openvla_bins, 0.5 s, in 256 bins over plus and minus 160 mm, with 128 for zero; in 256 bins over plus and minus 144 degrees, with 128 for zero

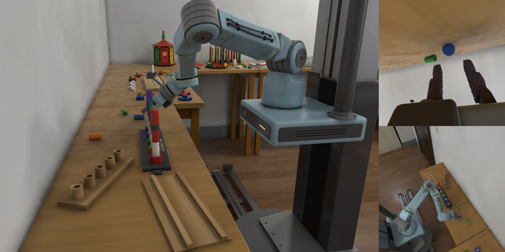R -161 -70 1257, -77 56 30, -16 29 -94, 33. Base. Camera 361, 0 -95 -30

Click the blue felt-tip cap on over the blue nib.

112 150 134 128 128 128 117 128 128 128
